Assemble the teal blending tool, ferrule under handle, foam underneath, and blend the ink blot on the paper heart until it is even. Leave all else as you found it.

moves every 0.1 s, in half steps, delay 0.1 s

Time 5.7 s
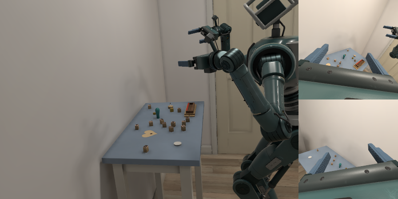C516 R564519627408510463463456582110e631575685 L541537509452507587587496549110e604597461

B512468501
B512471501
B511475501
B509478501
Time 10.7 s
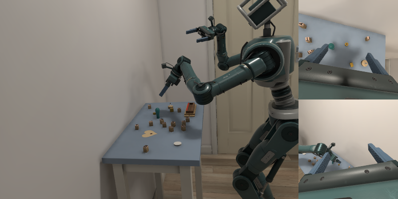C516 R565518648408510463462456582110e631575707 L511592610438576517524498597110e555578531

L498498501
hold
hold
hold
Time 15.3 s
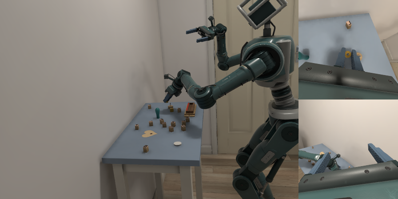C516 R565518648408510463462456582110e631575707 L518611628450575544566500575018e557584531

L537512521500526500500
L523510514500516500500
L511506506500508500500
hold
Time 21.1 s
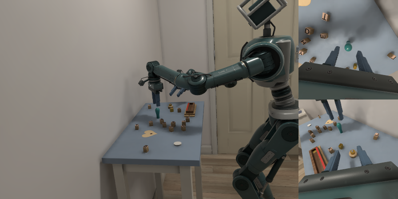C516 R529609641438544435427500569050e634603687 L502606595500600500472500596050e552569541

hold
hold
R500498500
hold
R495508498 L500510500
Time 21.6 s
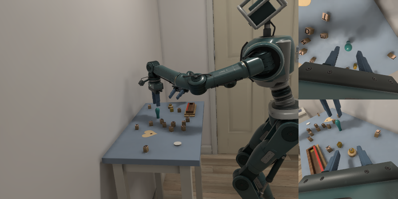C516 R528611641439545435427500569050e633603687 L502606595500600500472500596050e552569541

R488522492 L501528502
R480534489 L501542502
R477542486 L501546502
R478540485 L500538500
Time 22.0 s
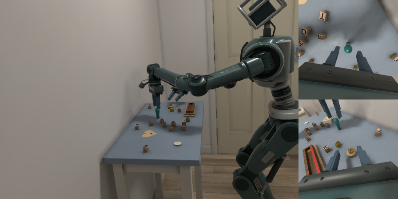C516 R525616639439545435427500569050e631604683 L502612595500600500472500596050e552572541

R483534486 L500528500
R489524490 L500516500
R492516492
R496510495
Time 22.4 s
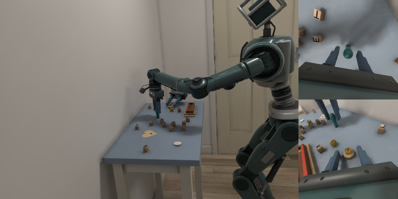C516 R522622637439545435427500569050e629605680 L502617596500600500472500596050e553574541

hold
R500502500
R500500500500500500460 L500500500500500500460
R500500500500500500460 L500500500500500500460
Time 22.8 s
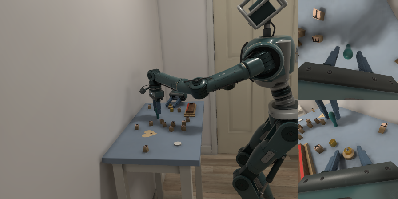C516 R521623636439545435427500569050e629605679 L502617596500600500472500596050e553574541

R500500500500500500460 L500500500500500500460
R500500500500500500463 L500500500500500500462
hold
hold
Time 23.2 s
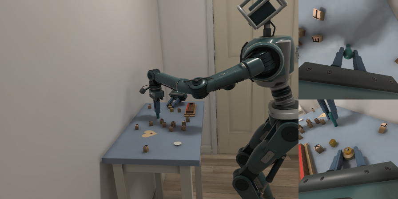C516 R521623636439545435427500569032e628605679 L502617596500600500472500596025e553574541

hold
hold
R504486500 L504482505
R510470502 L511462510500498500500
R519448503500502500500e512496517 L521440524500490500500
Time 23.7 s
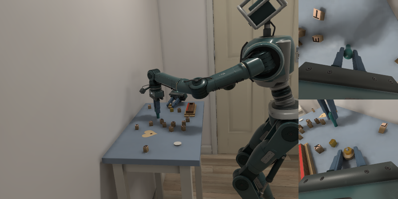C516 R522621636439545435427500569032e629605681 L502615596500600500472500596025e553573541

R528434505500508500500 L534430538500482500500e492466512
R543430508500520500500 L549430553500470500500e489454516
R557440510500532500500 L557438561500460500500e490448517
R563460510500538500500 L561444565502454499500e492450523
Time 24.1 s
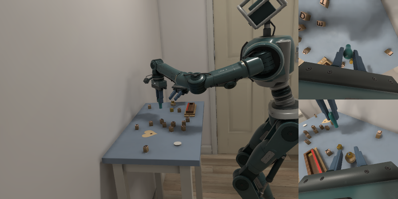C516 R529608637433546442434500576027e637606687 L510601605499600500456500590026e551564544

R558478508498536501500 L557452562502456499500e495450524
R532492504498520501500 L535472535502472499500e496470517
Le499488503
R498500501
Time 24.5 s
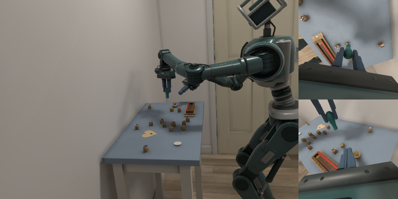C516 R539604638423545456450500587000e644610687 L520593614499600500436499577025e550558547

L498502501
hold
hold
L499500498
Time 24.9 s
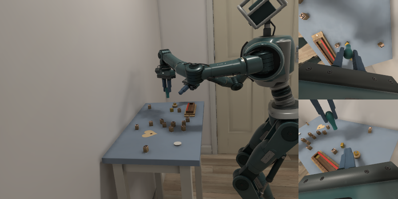C516 R539604638423545456450500587000e644609687 L520593615500600500436499577025e550558547

hold
R500500500500500500540 L500500500
R497504503500496500540
R494510507500488500540
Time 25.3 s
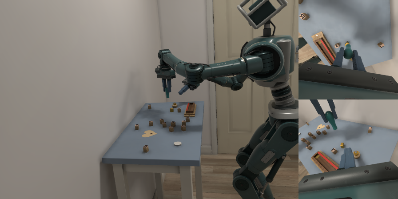C516 R539604638423545455450500586004e644609688 L520593614500600501436499577025e550558547

R488518512500480500540
R483522516500474500533
R483524521500472500500
R485522520500472500500
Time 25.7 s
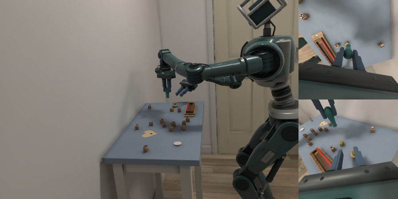C516 R536608641430546444438500578040e642605691 L520593614499600500436499577025e550558547

R488516514500478500500
R492510508500486500500
hold
R499502503500498500500
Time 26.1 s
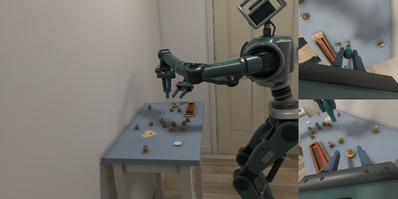C516 R534611644439545435428500569050e639603691 L520593614500600501436499577025e550558547

hold
hold
R495516493
R490530487
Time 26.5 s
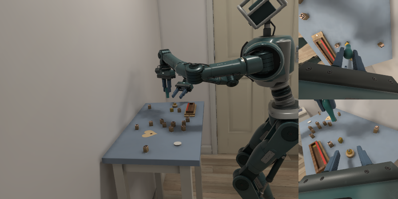C516 R533611644439545435427500569050e638603691 L520593614500600501436499577025e550558547

R488542481
R486540482
R487536484
R490526487
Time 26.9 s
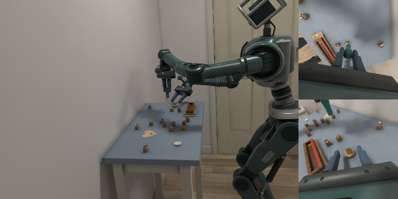C516 R531620641439545435427500569050e637606687 L520593614499600500436499577025e550558547

R492518492
R495512493
hold
hold
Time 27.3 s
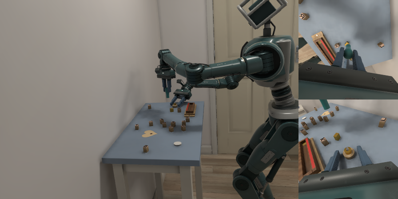C516 R529623639439545435427500569050e636606685 L520593614500600501436499577025e550558547

hold
R499500503500500500460
R498500501500500500460
R500500500500500500460
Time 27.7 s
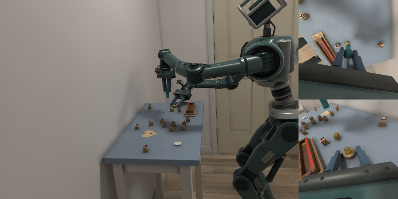C516 R529623639439545435427500569042e636606685 L520593614500600501436499577025e550558547

R502500499500500500463
hold
R500500500
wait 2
R503484501 L510494513500492500500e500486504
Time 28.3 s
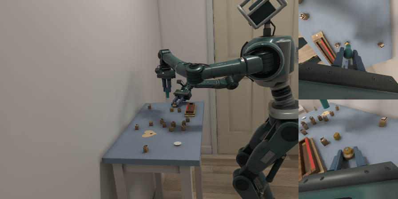C516 R529623639439545435427500569032e636606685 L520593614500600501436499577025e550558547

R507464501 L522486525500482500500e499474513
R518442501500508500500 L538474542500470500500e500462526
R530432500500518500500e513496514 L551468557500462500500e504456535
R546444500500534500500e547512523 L559466566500456500500e508456544
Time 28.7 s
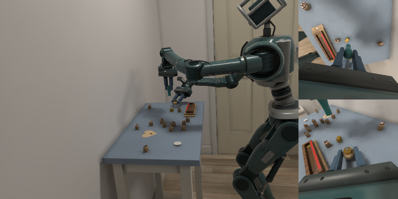C516 R532615639436545438430500571032e639605689 L526590621500600500424500565025e550550552

R553458501500546500500e558524512 L562470569502452499500
R545472503498540501500e547526497 L561486565502452499500
R527478502498528501500e527522486 L557502562500456500500
R512492502500514500500e511512491 L542512547499468498500
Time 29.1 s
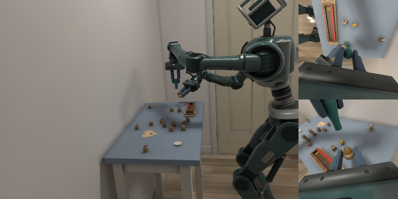C516 R541606639422546457451500587032e648610689 L539585635500600500407499537025e553547563

R504498500500506500500e505504496 L526512530499478498500
L510506513
hold
L500500500
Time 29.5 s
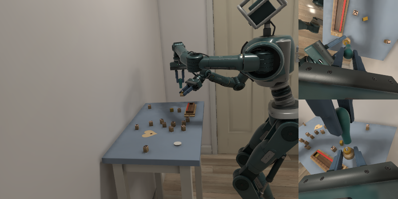C516 R542606639420545460455500589032e648610689 L544587640500600499403500524025e554547567

hold
hold
L502504499
L505508496
L505508496
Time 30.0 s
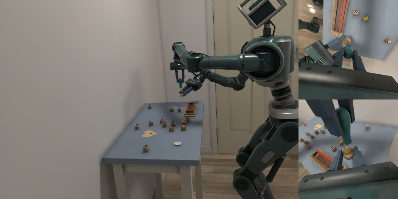C516 R542606639420546460455500589032e648610689 L544587640500600500403500524025e554548566

L505508496
L506508498
L505510496
L503508497
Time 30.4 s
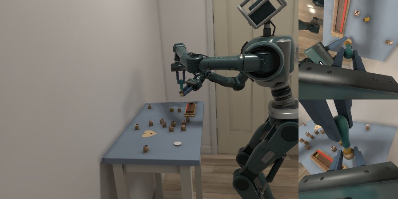C516 R542606639420546460455500589032e648610689 L545589639500600500403500524025e554549565

L502506499
L500506500
L500506500
L500506500
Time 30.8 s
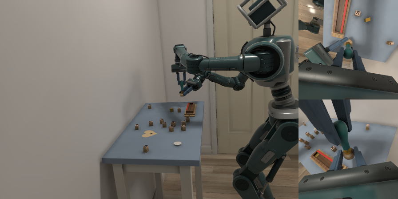C516 R542606639420545460455500589032e648610689 L545591639500600500403500524025e553550565

L500506500
L500506500
L500506500
L500504500
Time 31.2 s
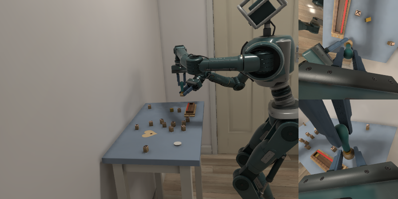C516 R542606639420546460455500589032e648610689 L545592639500600500403500524025e553550565

hold
hold
L500502500500548500500
L500502500500598500500
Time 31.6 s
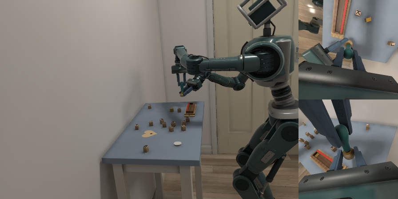C516 R542606639420546460455500589032e648610689 L545592639500600500404500527025e553550565

L500502500498622501500
L500502500498624501500
L500502500500624500500
L500502500500624500500
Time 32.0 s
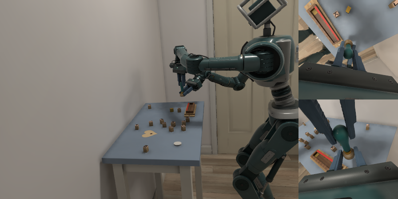C516 R542606639420546460455500589032e648610689 L545592639500600499468500595025e553549565

L500502500500624500500
L501502502500624500500
L501502502500624500500
L501502502500624500500
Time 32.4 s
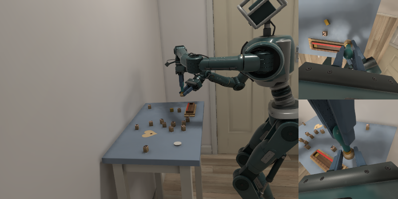C516 R542606639420546460455500589032e648610689 L545592639499600500553501585025e553549565

L503502501500624500500
L502502499500624500500
L502502499500626500500
L500502500498624501500
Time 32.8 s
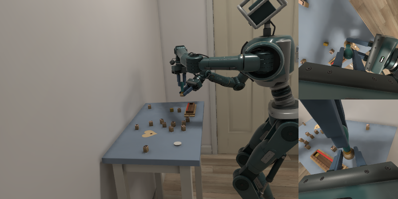C516 R542606639420546460455500589032e648610689 L545592639499600501599501512025e553548564

L500502500498624501500
L500502500497624499500
L500502500498624501500
L500502500500622500500
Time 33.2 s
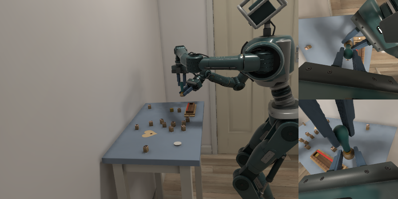C516 R542606639420546460455500589032e648610689 L545592639499600501571501430025e553548564

L500502500500622500500
L500502500500624500500
L500502500498624501500
L500502500498624501500
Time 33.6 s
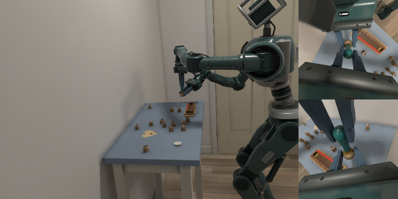C516 R542606639420546461455499589032e648610689 L546592639500600501491501400025e553547564

L500502500500622500500
L500502500500620500500
L500502500500612500500
L500502500500594500500
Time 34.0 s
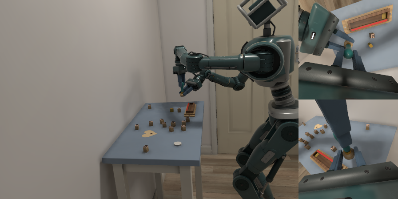C516 R542606639420546460455500589032e648610689 L545592639500600500419500442025e553547564

L500502500500556500500
L500502500500522500500
hold
hold
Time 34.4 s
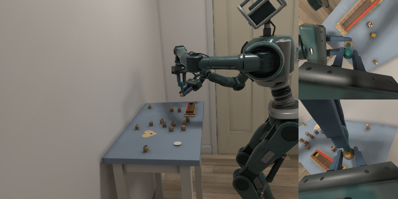C516 R542606639420546460455500589032e648610689 L545592639500600500407500464025e553547564

L500502500500498500511
hold
hold
L500500500500500500500
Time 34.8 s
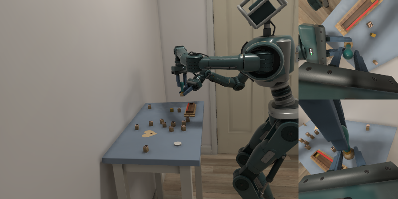C516 R542606639420545460455500589032e648610689 L545592639500600500407500464036e553547564

L500500500500492500500
L500500500500450500500
L500500500500406500500
L500500500502384499500
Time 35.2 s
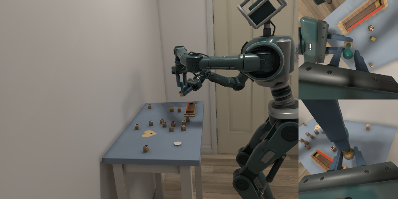C516 R542606639420545460455500589032e648610689 L545593639500600500418500443036e553547564

L501500502503378501500
L502500499503378501500
L502500499500376500500
L500500500502376499500
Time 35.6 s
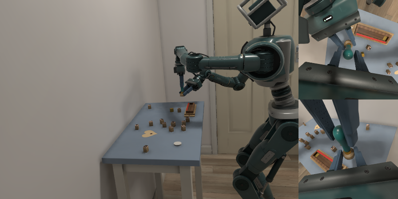C516 R542606639420546460455500589032e648610689 L546593639500600501491501400036e553547563

L501500502502376499500
L500500500502378499500
L500500500502376499500
L498500501500378500500e502508504
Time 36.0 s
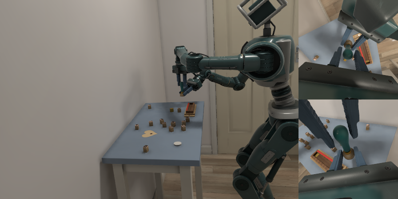C516 R542606639420546460455500589032e648610689 L546593639500600501572501431036e553547563

L498500501500378500500
L501500502502376499500
L501498502503376501500
L500500500501378502500
